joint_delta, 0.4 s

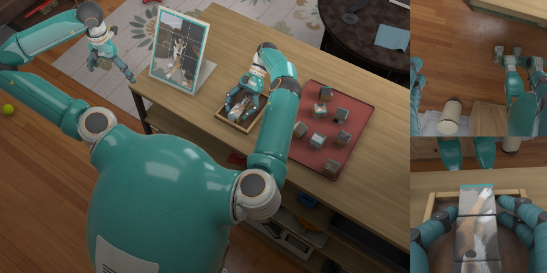R joints 120 22 -125 43 -11 104 129, 459 -28 34, -80 13 -59, 17 99 0, 46, tips 0 -32 146, 12 31 147, -12 31 147. L joints 123 117 -63 131 -55 105 -42, 306 346 244, 0 0 -100, 0 -100 0, 126, tips 0 75 145, 12 -74 147, -12 -74 147. Torso joints 386. Base. Camera -295 -320 1191, 45 26 -85, 43 -90 -5

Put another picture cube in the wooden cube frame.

R529519508529506506516501t500500500i500501500m500500500 B500500500
